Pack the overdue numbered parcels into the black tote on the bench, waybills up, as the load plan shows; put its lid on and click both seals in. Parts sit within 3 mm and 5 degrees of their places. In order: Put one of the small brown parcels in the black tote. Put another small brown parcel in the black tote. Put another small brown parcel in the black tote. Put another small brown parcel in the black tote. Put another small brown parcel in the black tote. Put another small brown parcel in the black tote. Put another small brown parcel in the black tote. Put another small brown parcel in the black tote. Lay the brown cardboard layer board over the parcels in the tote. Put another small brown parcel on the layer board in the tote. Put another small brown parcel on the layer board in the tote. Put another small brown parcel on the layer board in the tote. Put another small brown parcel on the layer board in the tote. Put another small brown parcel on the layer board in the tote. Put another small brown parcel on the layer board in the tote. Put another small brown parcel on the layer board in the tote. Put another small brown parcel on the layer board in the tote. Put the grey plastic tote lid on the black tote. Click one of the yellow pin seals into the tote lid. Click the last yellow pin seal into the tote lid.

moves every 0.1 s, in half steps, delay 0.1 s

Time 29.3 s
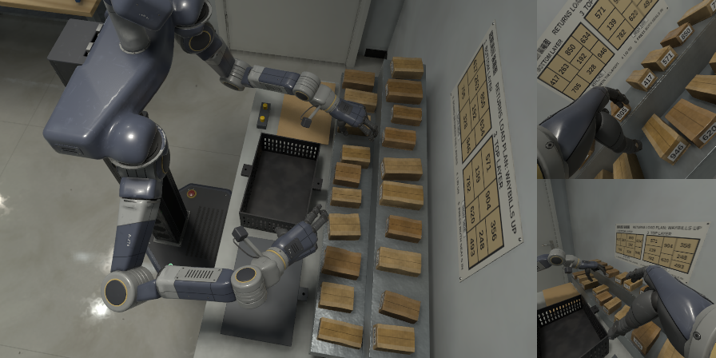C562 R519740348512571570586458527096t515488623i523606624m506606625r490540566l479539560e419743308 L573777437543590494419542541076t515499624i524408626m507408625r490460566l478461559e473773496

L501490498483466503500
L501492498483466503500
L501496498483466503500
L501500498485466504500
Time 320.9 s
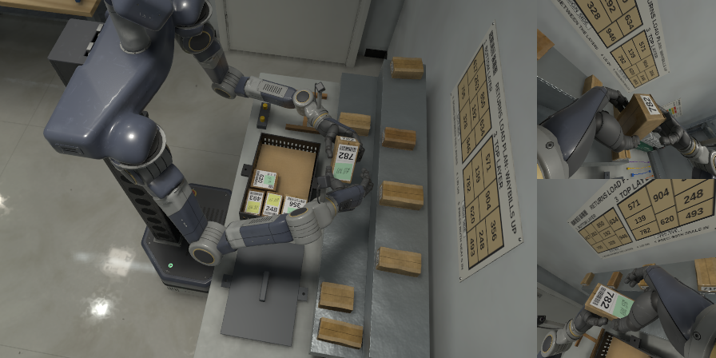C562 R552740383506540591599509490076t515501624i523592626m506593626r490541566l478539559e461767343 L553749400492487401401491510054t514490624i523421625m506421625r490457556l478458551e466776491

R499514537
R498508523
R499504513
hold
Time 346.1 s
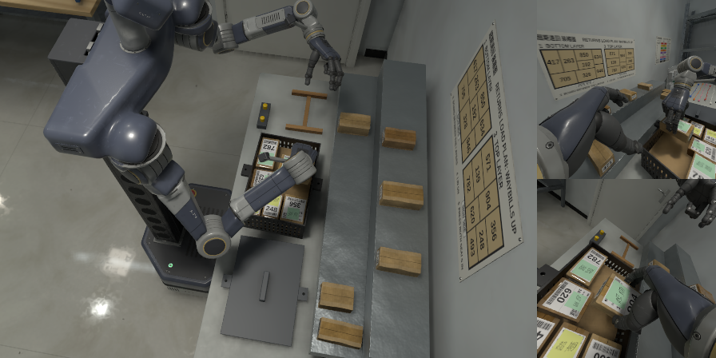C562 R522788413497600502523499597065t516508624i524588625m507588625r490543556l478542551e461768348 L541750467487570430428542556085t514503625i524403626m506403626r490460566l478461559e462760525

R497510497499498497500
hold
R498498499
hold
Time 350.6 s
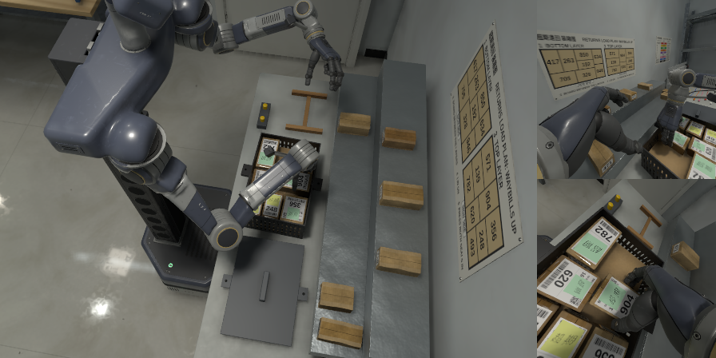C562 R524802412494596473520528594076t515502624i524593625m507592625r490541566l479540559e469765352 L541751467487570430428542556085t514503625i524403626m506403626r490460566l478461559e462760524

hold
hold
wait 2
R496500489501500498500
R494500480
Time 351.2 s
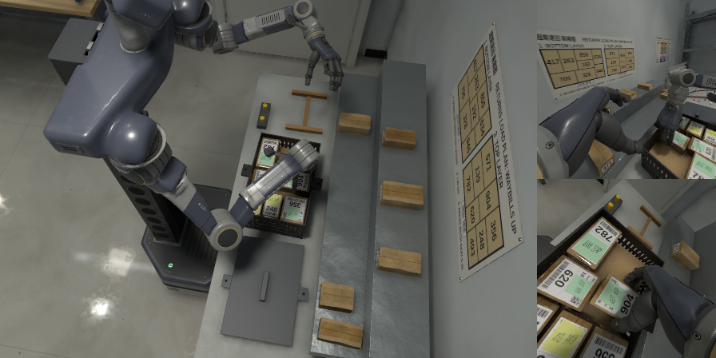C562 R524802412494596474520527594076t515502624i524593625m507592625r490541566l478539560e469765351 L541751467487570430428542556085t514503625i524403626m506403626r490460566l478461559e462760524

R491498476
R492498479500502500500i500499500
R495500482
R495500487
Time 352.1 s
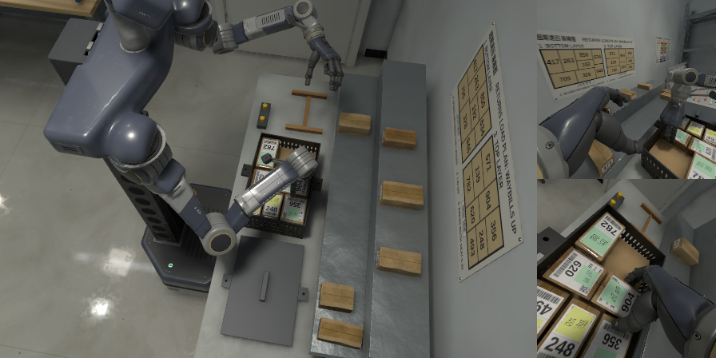C562 R522802406494596474521527594076t515502624i524592625m507592625r490541566l478539560e465767349 L541751467487570430428542556085t514503625i524403626m506403626r490460566l478461559e462760524

L516500465510506487500t501500500i500499500m500500499r500501500l501500500e526488505
L522502455513508482500t500496500i500502500m500502499r500500499e535484505
R498494504 L527502444516510479500t500501499m500501500r500500501
R499486508 L531502435518512475500t500498500i500502500m500503500r500499500
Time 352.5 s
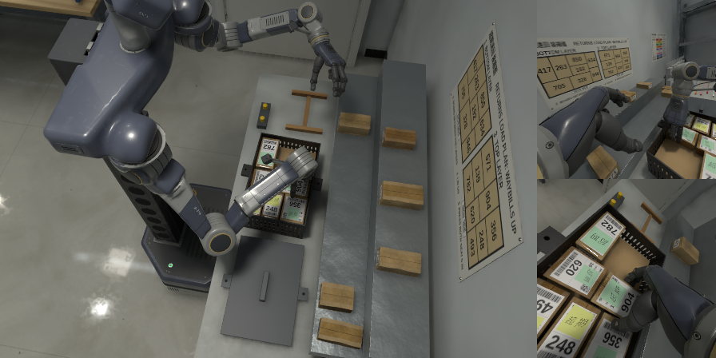C562 R522802406494596474521527594076t515502624i524592625m507592625r490541566l478539560e465767349 L545751460491576436435545562081t515500625i524403626m506404625r490460566l479461559e467758525

R496468509e518488495 L535502432519514473500t500502500m500500501
R492448503503500499500e519484491 L535504432519514473500t500501500
R494436489507506499500 L533504431519512471500m500499500
R501434472513512499500 L533502431519512471500
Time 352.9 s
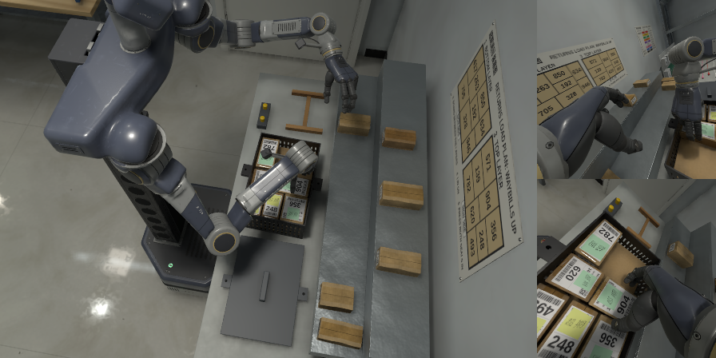C562 R522795407495596474521526594075t515502624i524592625m507592625r490541566l478539560e468765348 L554753447500585448451546574080t515500625i524406626m506405626r490459566l479461559e479753523

R511442455519516502500 L533502431519512473500
R519450443523520502500 L533504431519512473500e557468475
R522458435526524501500 L535504432519512471500
R524462432528526501500 L534504434519514471500
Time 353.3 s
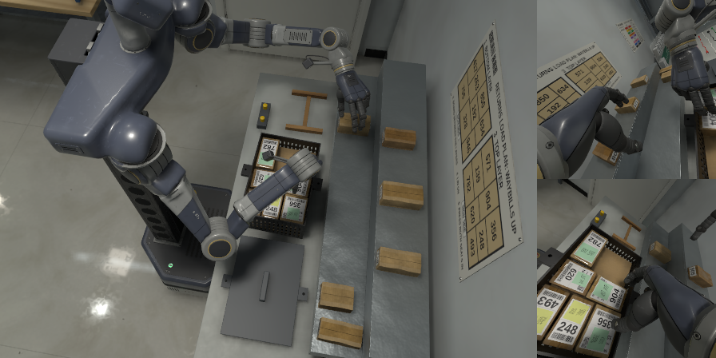C562 R525783399492599488532514594075t515502624i524592625m507592625r490541566l478539560e466764344 L562754432513591460468542585080t515501625i524406626m506405625r490459566l479461559e492747518

R525464430528524501500 L532504433519514473500
R524464432528524501500 L532504433519512473500
R521464433528526501500 L534506434519512471500
R514464434526526501500 L534506434519514471500e544468452
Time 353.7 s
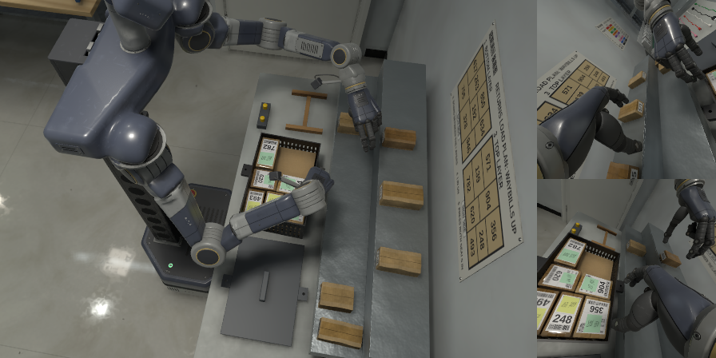C562 R531775385491599511550495587075t515502624i524592625m507592625r490541566l478539560e461765341 L571755418528592472485533593080t515501625i524406626m506405625r490459566l479461559e504741510

R503466435526524501500 L531506435519514473500e541466448
R492466439528524501500 L533504436519512473500e536470444
R480466441528524501500 L533504436518512471500e532472438
R473464444528524501500 L533506436517514472500
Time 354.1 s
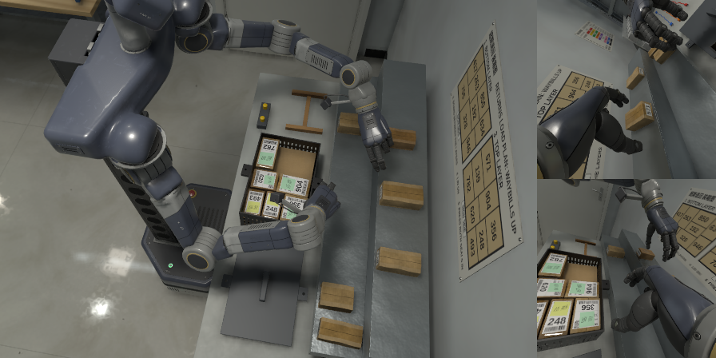C562 R532767372494594533565478573075t515502624i524592625m507592625r490541566l478539560e456766339 L580757404544588482500520598080t515501625i524406626m506405625r490459566l479461559e513734498

R468464444528526501500 L533510440518514475500
R467466446528526501500 L533518445517512477500
R467466446526524501500 L536532453513508480500
R467468446526524501500 L538540464509506484500
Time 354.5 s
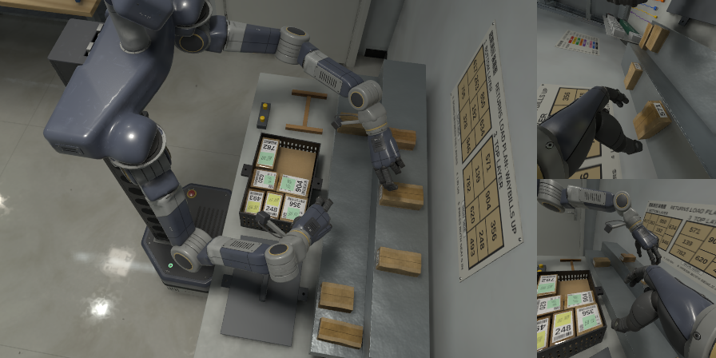C562 R527759360502585553578465553075t515502624i524592625m507592625r490541566l478539560e449770340 L588759391559580488513505599080t515501625i524406626m506405625r490459566l479461559e518729484

R467468450525522503500 L523526482504504491500
R469470456525520503500
R479480473515514500500
R491490491506506501500 L496498505
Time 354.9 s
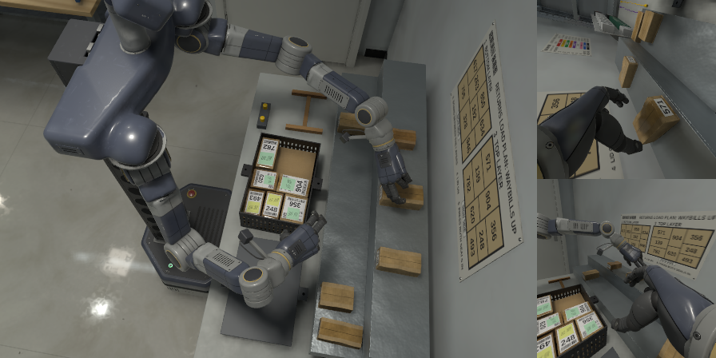C562 R521752349511573568586458531075t515502624i524592625m507592625r490541566l478539560e444772341 L594765386564576490516500599080t515501625i524406626m506405625r490459566l479461559e518729475

R498496499
hold
hold
hold
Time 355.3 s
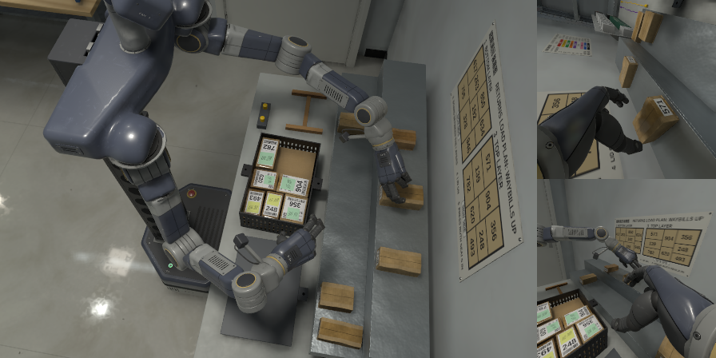C562 R520750347513571569586458527075t515502624i524592625m507592625r490541566l478539560e443772341 L594765386564576490516500599080t515501625i524406626m506405625r490459566l479461559e518729475

R497498503
hold
R498498504 L498498505
R498500505 L499498506
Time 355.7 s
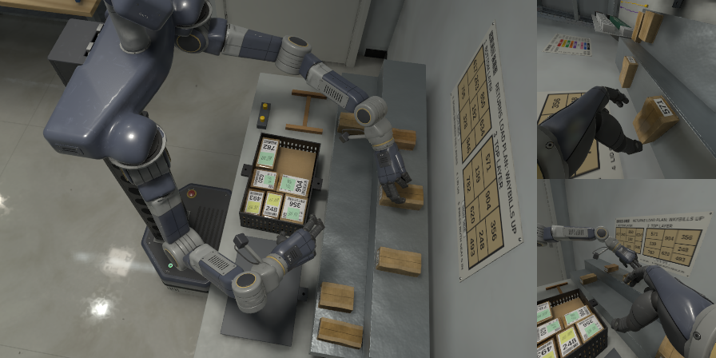C562 R520750347513571569586458527075t515502624i524592625m507592625r490541566l478539560e443772341 L594765386564576489516500599080t515501625i524406626m506405625r490459566l479461559e518729475

Re495500496
R498498504
hold
hold
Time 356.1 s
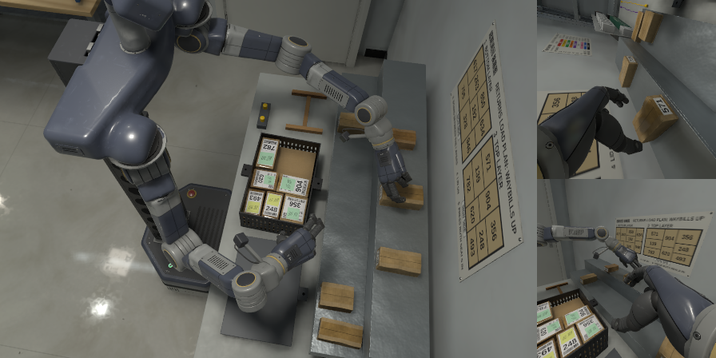C562 R520750348513571569586458527075t515502624i524592625m507592625r490541566l478539560e443772341 L594765386564576489516500599080t515501625i524406626m506405625r490459566l479461559e518729476

L505524502
L514548502
L515552500
L512542499500500500500
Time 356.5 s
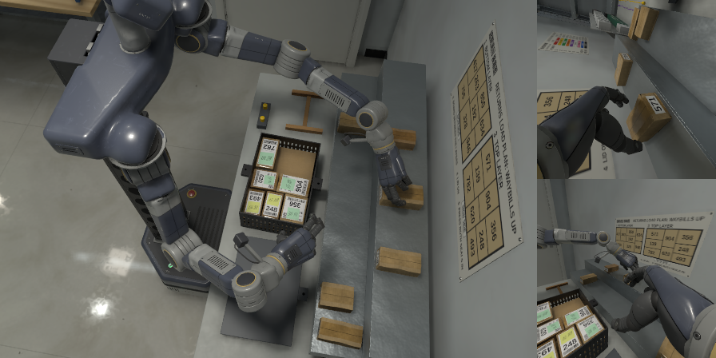C562 R520750348513571569586458527075t515502624i524592625m507592625r490541566l478539560e443772341 L597772386564576490516500599080t515501625i524406626m506405625r490459566l479461559e517731474

L507528499
L504514502
L501506503
hold
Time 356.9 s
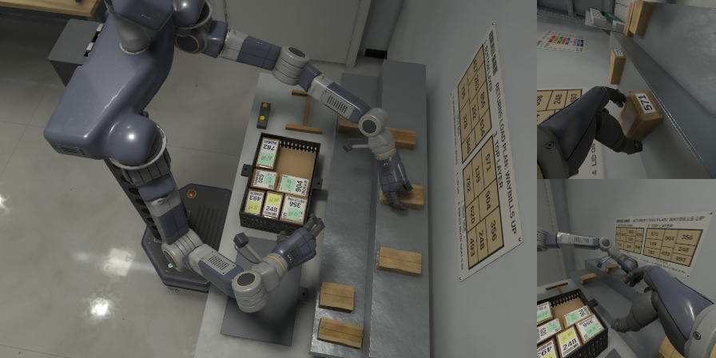C562 R520750348513571569586458527075t515502624i524592625m507592625r490541566l478539560e443772341 L599777386564576490516500599080t515501625i524406626m506405625r490459566l479461559e516733470

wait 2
Lt500492500i500507500m500508500
Lt500489500i500511500m500512500
Lt500489500i500510500m500512500
Lt500491500i500509500m500505500
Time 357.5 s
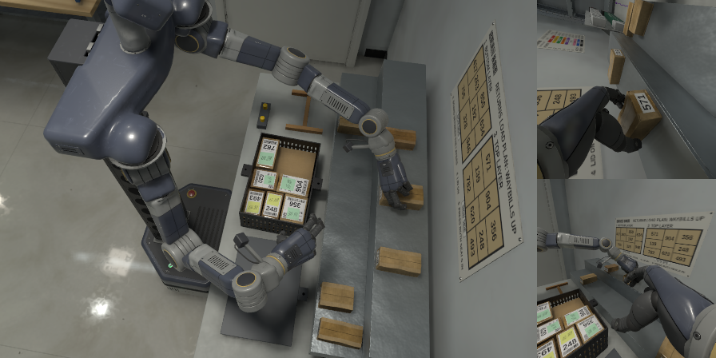C562 R520751348513571569586458527075t515502624i524592625m507592625r490541566l478539560e443772341 L599778386564576490516500599067t515494625i524412626m506412625r490459566l479461559e516734469

Lt500498500i500499500m500500499
Lt500492500i499500500m500502500r500500498l500500499
Lt501487499i499503500m500506499r500500497l500500497
L497500501i499505499
Lt500486499i500508500m500509499r500500497l501500498
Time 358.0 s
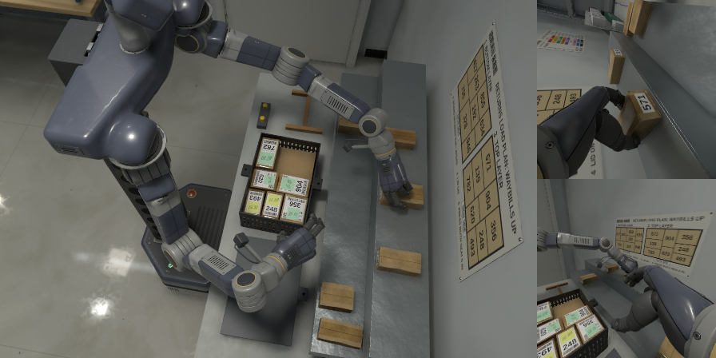C562 R520750348513571569586458527075t515502624i524592625m507592625r490541566l478539560e443772341 L599778386564576490516500599061t515490625i523414626m506415625r490459564l479460558e516734469

Li500509500m500510499r500500497l501499498
L497498503l501499498
Lt501485499r500500497l500500498
Ll500500498
R498498504t500492500i500508500m499508500 L497490503i500506500r500499497l500500498
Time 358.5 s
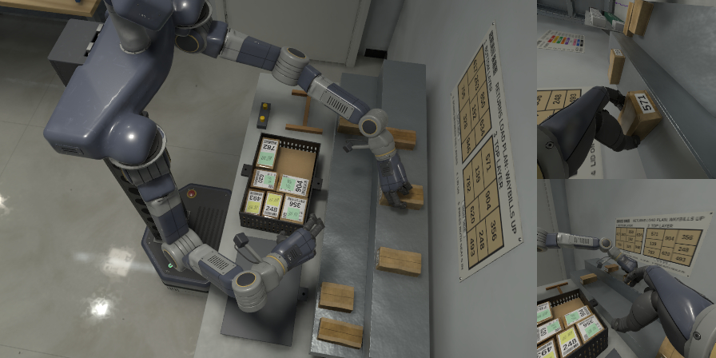C562 R520751348513571569586458527075t515502624i524592625m507592625r490541566l478539560e443772341 L599778386564576490516500599059t515491625i524416626m506416625r490459560l479460554e516734469

R499496506502502501500t500491500i500509500 L494476504e508484506
R501494507 L487454505499500502500l500499498
R502494510503502499500 L475436506495498506500r499499498
R502494510m500501500 L469436510490496513500
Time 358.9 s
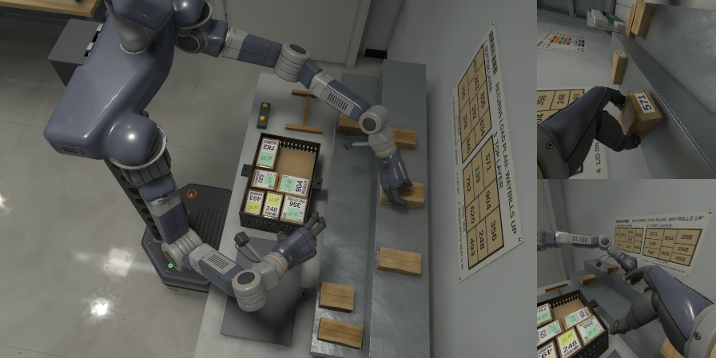C562 R520750348513570570587458526092t515493624i524601625m506600625r490541566l478539560e443772341 L598773386563577490516500599059t516491625i524416626m506416625r491459557l479459552e517731472

R500492509 L471448511485496519500
R504492511502502501500 L474464510480496524500
R508490512504504500500 L477474512480496526500
R509490515504506500500 L477480512477496527500
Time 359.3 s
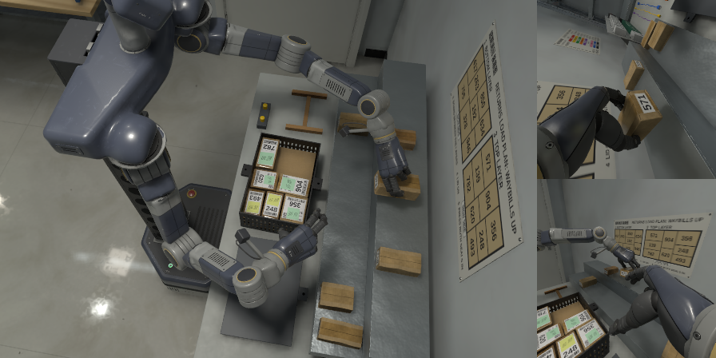C562 R521749350514569571587457525093t515493624i524601625m506601625r490541566l478539560e443772342 L591762387553583483512513598059t516491625i524416626m507416625r490458556l478459551e518730478

R508488517504504500500 L477480512476494529500
R508488517504504500500 L477480512476494529500e495510515
R506488516504504500500 L477480512478494530500
R508486517506506501500 L477480512479494528500
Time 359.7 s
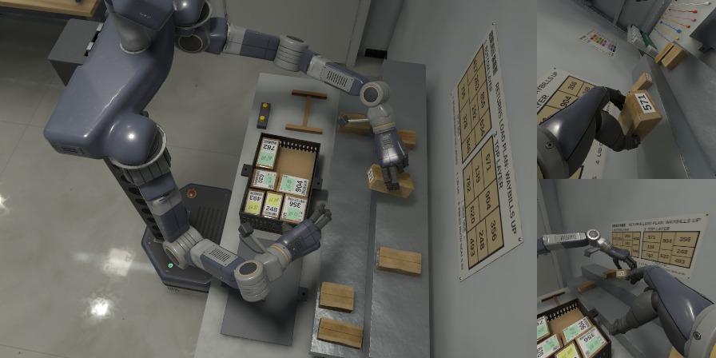C562 R524746353516567573588457520093t515493624i524601625m506601625r490541566l478539560e443773343 L586758389536588469504532595059t516491625i524416626m506416625r490458556l478459551e516733482

R511484520506506501500 L477480512477496527500
R513484521506506501500 L477482512476496529500
R512486523506506501500 L477482512476494529500
R512484523507506499500 L478482510478494530500
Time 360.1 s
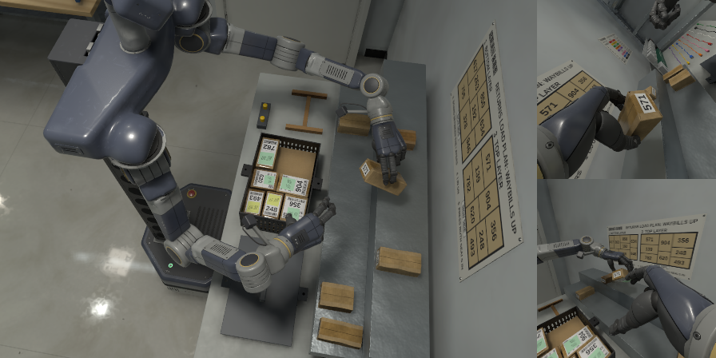C562 R526743357519564575589457514093t515493624i524601625m506601625r490541566l478539560e444773344 L581754391518587455492547588059t516491625i524416626m506416625r490458556l478459551e514737485

R512484523507506499500 L477482512479494528500
R513484521506506501500 L477482512477496527500
R513484521506506501500 L475482511476496529500
R513484521506508501500 L477484512478494530500e484522512
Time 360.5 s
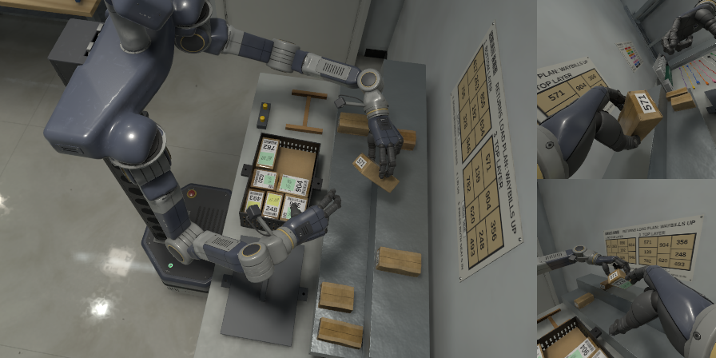C562 R530740362522560577590456508093t515493624i524601625m506601625r490541566l478539560e444774346 L576750392502580441477558578059t516491625i524416626m506416625r490458556l478459551e511743487

R513484521509508500500 L478484510477494527500e484524512
R512484523509506500500 L475484511477494527500
R512484523506506501500 L475484511478496530500
R511482520506506501500 L476482509478496530500
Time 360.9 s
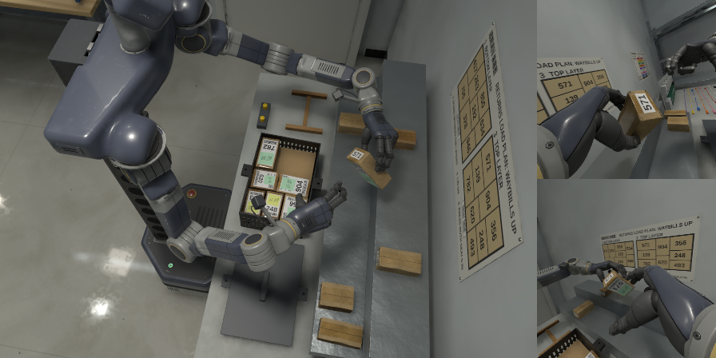C562 R533737366526555579590456501093t515493624i524601625m506601625r490541566l478539560e445774348 L571747394489568427460564566059t516491625i524416626m506416625r490458556l478459551e506749490

R511484520506506501500 L476484509476494529500
R513484521507506499500 L474484510477494527500
R512484523507506499500 L474486510477496527500
R512484523506506501500 L476486509476496529500
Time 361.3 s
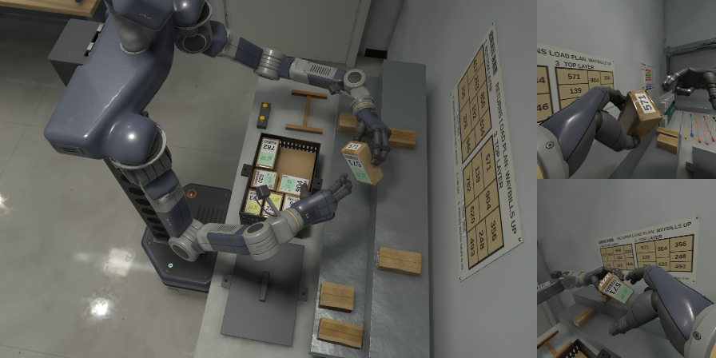C562 R536733371529551581590457495093t515493624i524601625m506601625r490541566l478539560e446774349 L566743395479551416444564553059t515491625i524416626m506416625r490458556l478459551e500756492

R513484521506508501500 L474484508476494529500
R513484521506508501500 L474484508479494528500e467526505
R511484520508506501500 L474486510479496528500e465524504
R511484520507506499500 L472486509476496529500e463528499
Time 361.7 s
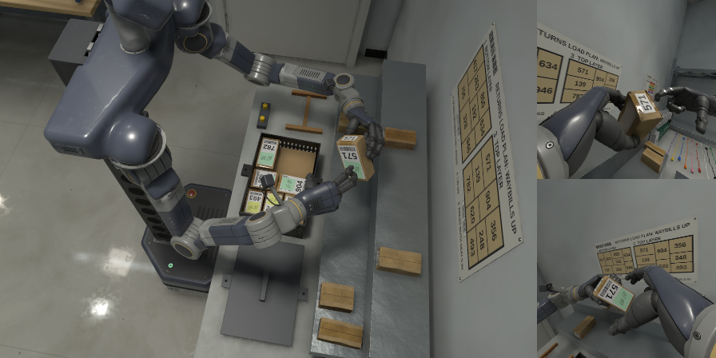C562 R540730376533548581590458488093t515493624i524601625m506601625r490541566l478539560e448774350 L560739397474530408429558539059t515491625i524416626m506416625r490458556l478459551e492763492

R513484521507506499500 L474486508476494529500
R511486520506506501500 L475486506477494527500
R510486517506506501500 L475486506480496526500
R507488514504504500500 L480488506485498519500
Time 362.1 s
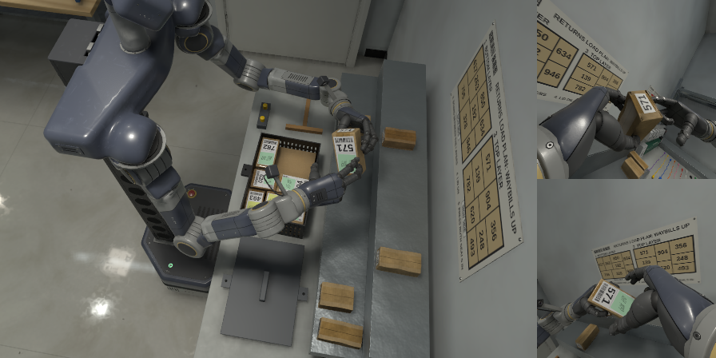C562 R543726380537544582589459482093t515493624i524601625m506601625r490541566l478539560e449774351 L555735398474508404416547526059t515491625i524416626m506416625r490458556l478459551e483769491

R502492510503502499500 L488494503491498511500
R501496507 L493498501
hold
hold
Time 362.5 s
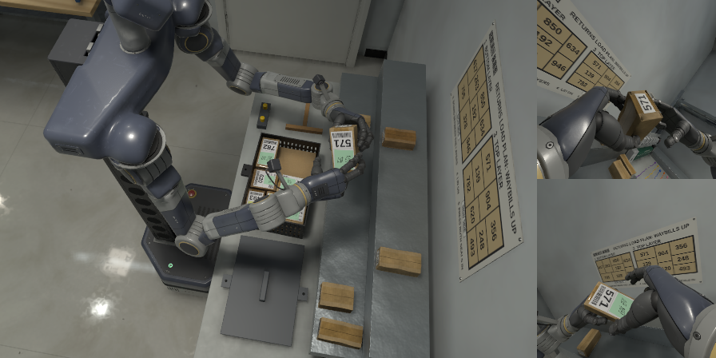C562 R544725382538541583589459479093t515493624i524601625m506601625r490541566l478539560e450774351 L553734399475497403411540521059t515491625i524416626m506416625r490458556l478459551e479772491

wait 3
R496498498 L498498499
hold
R498500499
hold
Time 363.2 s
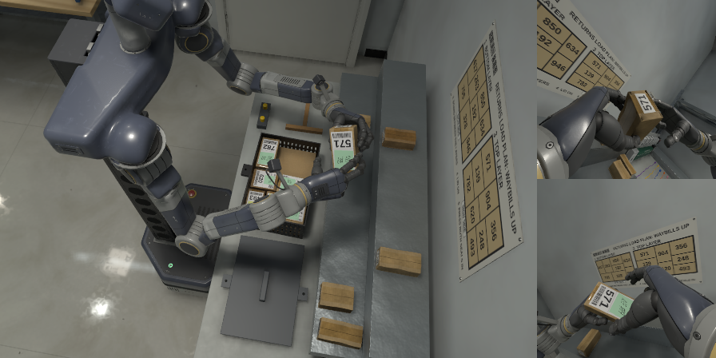C562 R544725382538541583589459479093t515493624i524601625m506601625r490541566l478539560e450774351 L553734399475498403411541522059t515491625i524416626m506416625r490458556l478459551e479772491

hold
hold
R511514529502500501500t500508500i500491500m500492500
R526528555504500502500t500512500i500487500m500488500 Lt501486499i499506499m500508499r500499500l500499500
R522524549i500488500m500488500 Lt501487499
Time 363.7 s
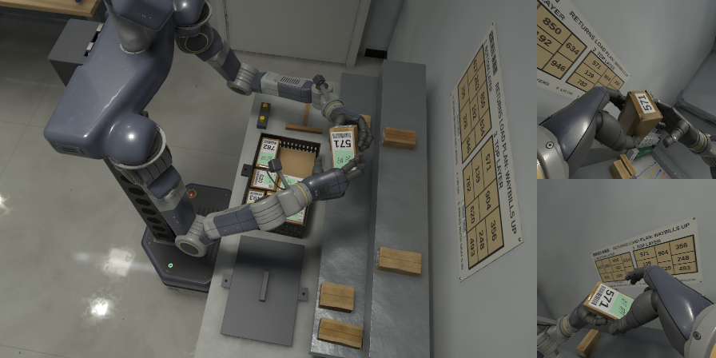C562 R545726384538541583589460479089t515495625i524598625m506599625r490541566l478539560e450774352 L553734399475498403411541522059t515491625i524416626m506416625r490458556l478459551e479772490

R511512529t500510500i500488500m500488500
Rt500511500i500495500m500489500 Li500505500m499507499
Rt500504500i500499500m500495500
Rt500501500i500499500m501500500 L496498498
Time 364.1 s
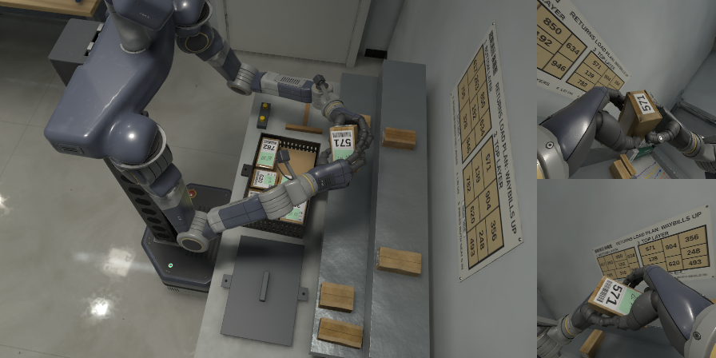C562 R549730391538540583589460478061t515508625i524584625m506584625r490541566l478539560e450775354 L553734399475498403411541522059t515491624i523417625m506417625r490457556l478458551e479772491

Rt500504500i500496500m500498499r500500498l501500499
Rt500510500i499494500m500495499r500500497l501500497
Rt500511500i499494500m500494499
Rt501511499i499493499m500494499r500500497l501500497
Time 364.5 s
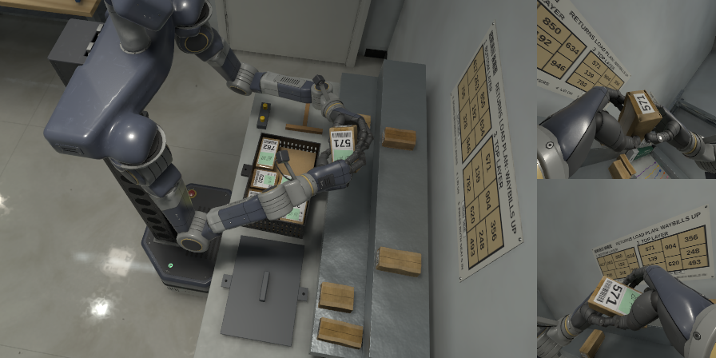C562 R549730391538540583589460478061t515508625i524584625m506584625r490541565l479539559e450775354 L553734399475498403411541522059t515491624i524416625m506417625r490457556l478458551e479772490

Rr500500497l501500497
Rm500494499
Ri500494500r500500497l500500498
Rl500500498 Lt500490500i500503500m500505499
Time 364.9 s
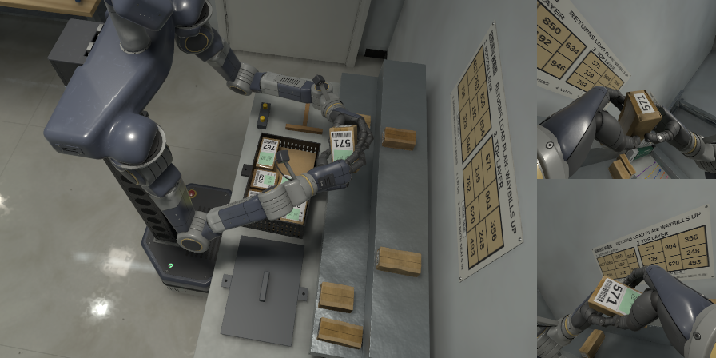C562 R549730391538540583589460478060t515509624i523583625m506584625r490540561l479539554e450775354 L553734399475498403411541522059t515491624i524416625m506417625r490457556l478458551e479772490

Lt500497500i500501500m500502500
Rr500501497l500501498 Lt500501500i500499500m500499500
Lt500502500i500498500m500498500
Lt500503500i500496500m500496500
Lt500503500i500495500m500495500
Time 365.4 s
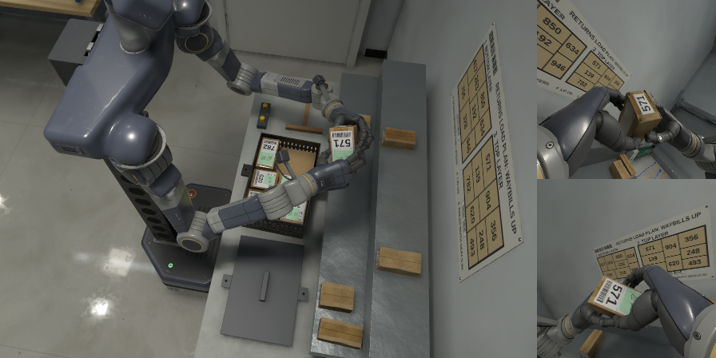C562 R549730391538540583589460478060t515509624i524583625m506584625r490541557l479540552e450775354 L553734399475497403411541522063t515494624i524415625m506416625r490457556l478458551e479772490

Rr499501499l500501499 Lt500508500i500491500m500490500r500501502l501502503
Lt500506500r500502506l500501503
Lr500501504l500501504
Rr500502499l500501500 Ll500501502
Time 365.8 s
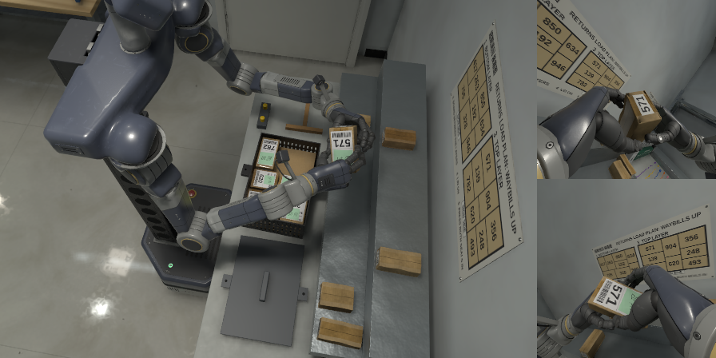C562 R549730391538540583589461478060t515508624i524583625m506583625r490542556l478541551e450775354 L553734399475497403411541522079t515501625i524407626m506406626r490459559l478459553e479772490

L498500504r500500502l501503504
L506508520l501502503
L515518540r500500502l501501503
R496496498 L525526557r500500502
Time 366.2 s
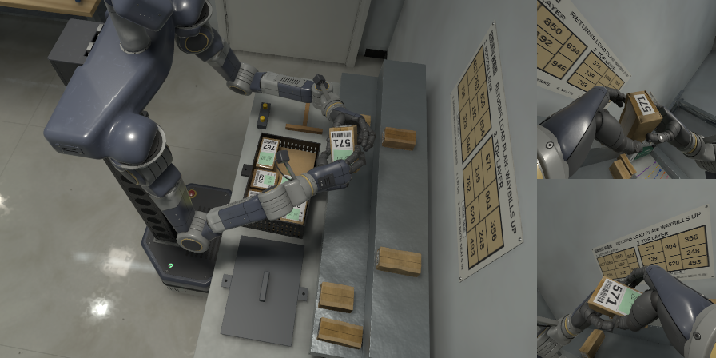C562 R549730391538540583589461478060t515508624i524583625m506583625r490543556l478542551e450775354 L553735400475498403411541522081t515501624i524405625m506405625r490459562l479462557e478772491

R493500501497502501500 L526530569503500499500r500500502e499494517
R483522519490504509500 L509524578511500494500r500500502l500499501e494492532
R471546540479504517500 L487516582523502488500
R465558550474504519500 L473512584532502483500r500501501
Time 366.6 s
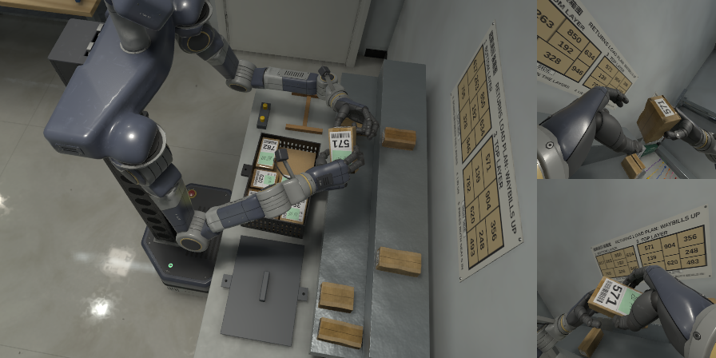C562 R548732392538544581590462478060t515508624i524583625m506583625r490543556l478542551e449775355 L558741415476501403412541523081t515501624i524405625m506405625r490459565l479461559e477771495

R464562552473506521500 L471508585532502482500r500501501
R466562551473506521500 L470508583532502482500
R467562549473506521500 L471510579534502482500
R467564549473506521500 L471510579534502482500e485486544
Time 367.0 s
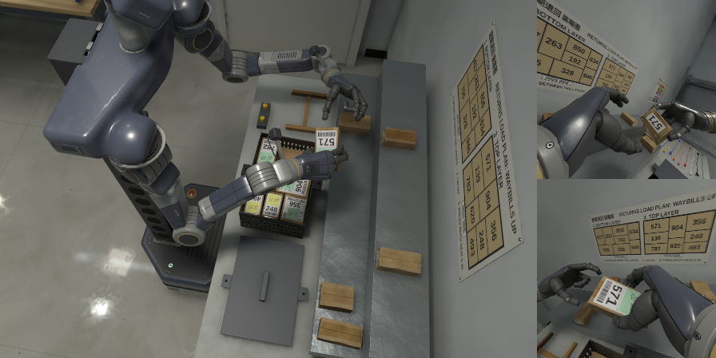C562 R540746403533565569594472481060t515508624i524583625m506583625r490543556l478542551e445777360 L552744433477527407417545534081t515501624i524405625m506405625r490460566l479461559e472770503

R466564551473504521500 L470508581534502482500e485484544
R466564551473504521500 L469508580534502482500e485484539
R467564549473506521500e519496502 L469508580533502484500e482486536
R469564550473506521500 L469510578533502484500e483486534
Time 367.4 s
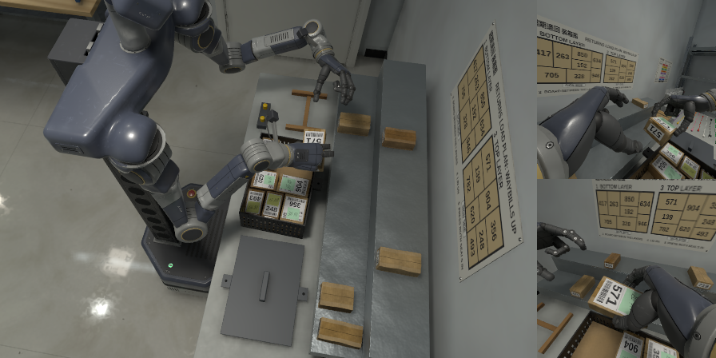C562 R533761414524582553597484482060t515508624i524583625m506583625r490543556l478542551e444778363 L546748452482553417423545546081t515501624i524405625m506405625r490460566l479461559e468768511

R470562548476506520500 L472510573532502483500e482486531
R472564549476506520500 L482504545518500488500
R476566544477504518500 L492500512506500496500
R484564535484502512500
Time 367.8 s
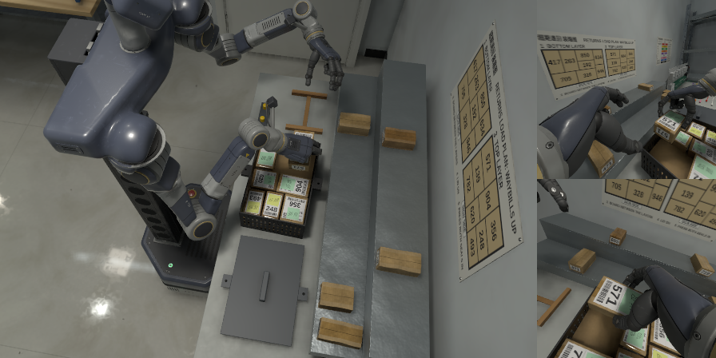C562 R526776424512593535598495479060t515508624i524583625m506583625r490543556l478542551e450777364 L541751467488570430428543555081t515501624i524405625m506405625r490460566l479461559e464765517

R491558525490502509500
R493540515
R497518507499500502500
R497504501
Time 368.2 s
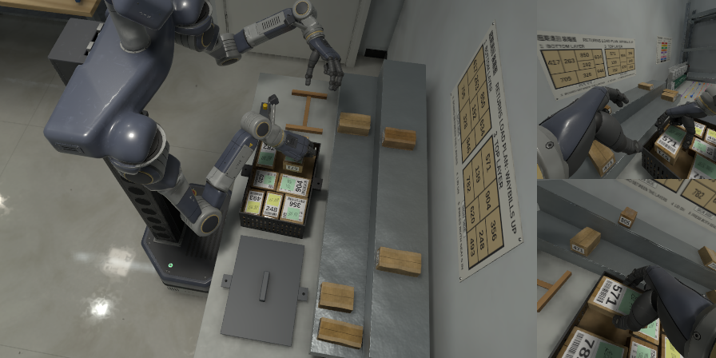C562 R524789430506597525598500478060t515508624i524583625m506583625r490543556l478542551e452776367 L541751467488571430428542555081t515501624i524405625m506405625r490460566l479461559e464765517

R499498497500500500500
R499498497 L498498499
hold
hold
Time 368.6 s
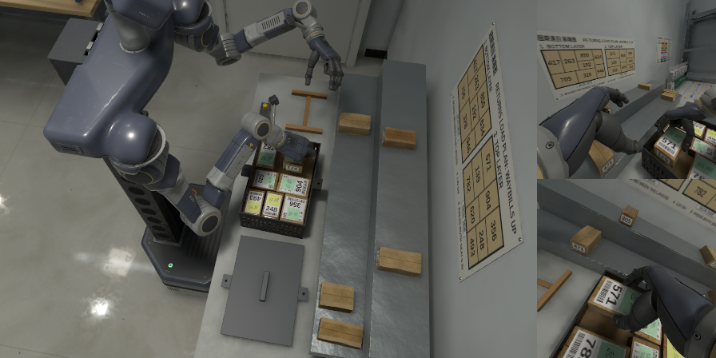C562 R524790430506597525598500478060t515508624i524583625m506583625r490543556l478542551e452776367 L541751467488570430428542555081t515501624i524405625m506405625r490460566l479461559e464765517

hold
L497498497
R497498497
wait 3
R503500499504500500500t501514500i500493500m499493500
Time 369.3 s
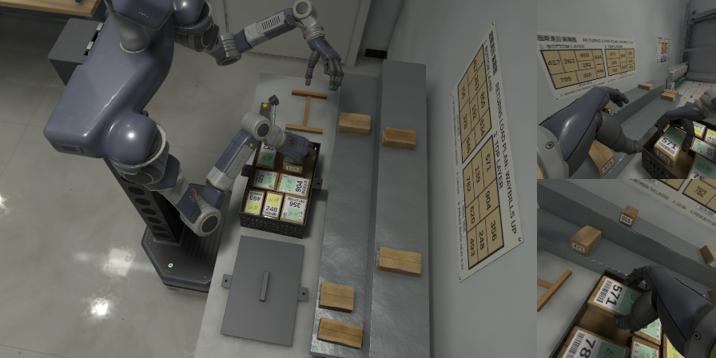C562 R524790430506597525598500478060t515508624i524583625m506583625r490543556l478542551e452776367 L541751467488570430428542555081t515501624i524405625m506405625r490460566l479461559e464765517

R504506500507500499500
R503518499505500498500t501515499m500493499
R498530499
R496534498
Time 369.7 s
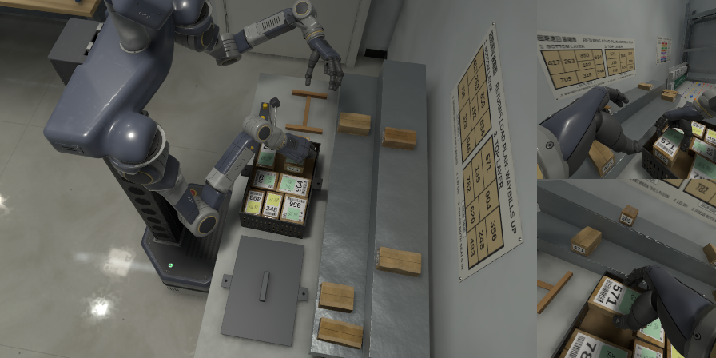C562 R525792430506596528598500478060t515508625i524583625m506583626r490543556l478542551e450777366 L541751467488570430428542555081t515501624i524405625m506405625r490460566l479461559e464765517

R498534499
R498536499
R499534497
R497524497
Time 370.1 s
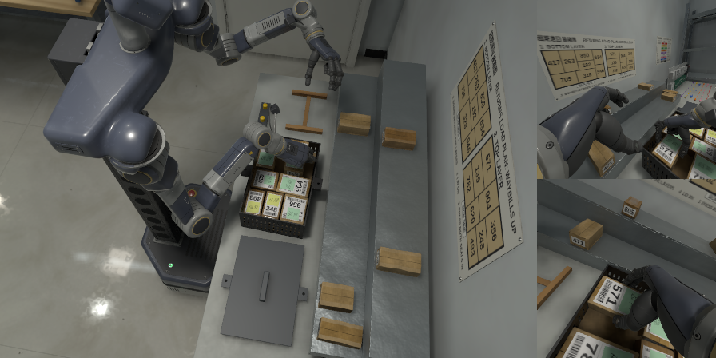C562 R525800430506596529598500478059t515509624i524583625m506583625r490543556l478542551e445778366 L541751467488570430428542555081t515501624i524405625m506405625r490460566l479461559e464765517

R496512498
R496506498
R498500499
hold
